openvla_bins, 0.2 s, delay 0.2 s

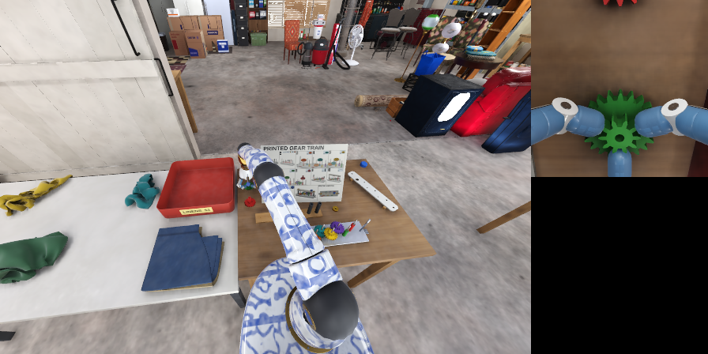R -95 48 1004, 0 68 73, -92 -29 27, 26, tips 0 -21 133, 18 11 133, -18 11 133. Base. Camera 779, 0 -68 -73

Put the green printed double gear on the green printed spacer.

128 128 128 128 128 128 17 128 129 128 128 128 127 128 127 128 128 128 128
